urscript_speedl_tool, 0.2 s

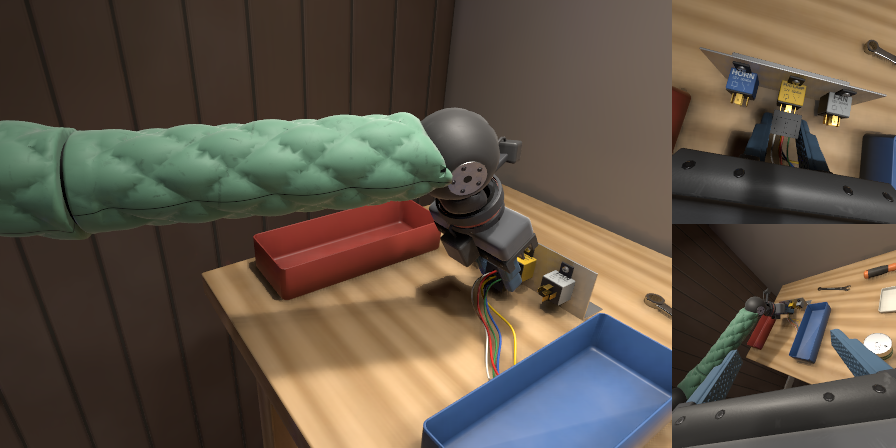R 147 47 15, 17 39 91, 83 43 -34, 110. L 205 337 496, 44 85 28, 53 0 -85, 29. Camera 373, 0 48 88, 100 0 0

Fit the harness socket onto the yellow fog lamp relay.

speedl(in_tool([0.000, -0.001, -0.002, 0.00, 0.00, 0.00]), a=5) # right
rq_move(0) # right
speedl(in_tool([0.017, -0.001, 0.005, 0.00, 0.00, 0.00]), a=5) # left
rq_move(210) # left
